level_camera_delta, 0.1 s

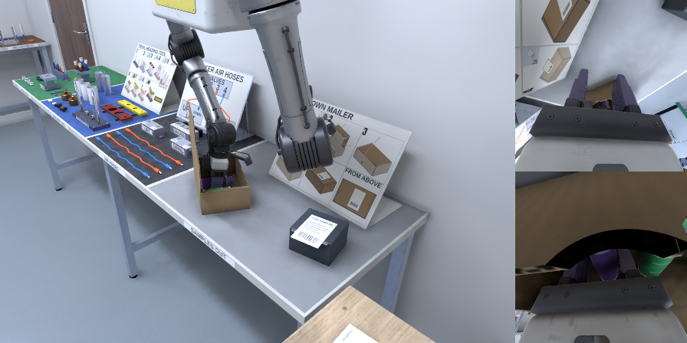R -143 668 1108, -17 98 -4, 24 0 -97, 46. L 113 518 1024, 0 100 0, -47 0 -88, 40. Base. Camera 688, 0 49 87, 100 0 0

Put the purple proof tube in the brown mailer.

R500500500500500500503 L500500500 B500500500
